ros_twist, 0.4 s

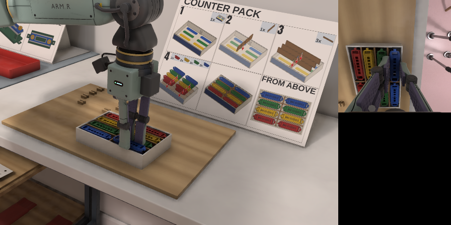R 588 -178 880, 0 0 -100, -100 10 0, 19. Camera 44 -477 1236, 83 34 -43, 42 -90 10

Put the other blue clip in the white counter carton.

twist: {linear: {x: 0.000, y: 0.000, z: 0.000}, angular: {x: 0.00, y: 0.00, z: 0.00}}
gripper: {position: 0.034}
